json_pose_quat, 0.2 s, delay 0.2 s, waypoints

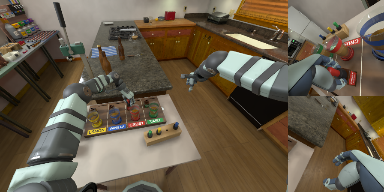R 638 -131 251, 0 0 -100, 100 1 0, 46, tips 12 10 104, 20 68 106, 6 68 106, -9 34 55. L 578 226 85, 0 0 -100, 27 96 0, 25, tips 13 -20 104, 20 -58 106, 5 -57 105, -8 -35 48. Base. Camera 135 19 641, 68 16 -71, 22 -98 0
{"right": {"position": [0.638, -0.131, 0.251], "rotation": [0.001, -0.705, -0.709, -0.001], "gripper": 0.046, "thumb": [0.012, 0.010, 0.104], "index": [0.020, 0.068, 0.106], "middle": [0.006, 0.068, 0.106], "ring": [-0.009, 0.034, 0.055]}, "left": {"position": [0.578, 0.226, 0.085], "rotation": [0.000, -0.134, -0.991, 0.002], "gripper": 0.025, "thumb": [0.013, -0.020, 0.104], "index": [0.020, -0.058, 0.106], "middle": [0.005, -0.057, 0.105], "ring": [-0.008, -0.035, 0.048]}, "base": [0.000, 0.000, 0.000]}

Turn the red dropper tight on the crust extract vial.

{"right": {"position": [0.637, -0.131, 0.251], "index": [0.020, 0.069, 0.106]}, "left": {"position": [0.577, 0.226, 0.083], "rotation": [0.002, -0.184, -0.983, 0.001], "gripper": 0.038, "thumb": [0.013, -0.014, 0.104], "index": [0.020, -0.065, 0.106], "middle": [0.005, -0.065, 0.105], "ring": [-0.008, -0.034, 0.052]}}
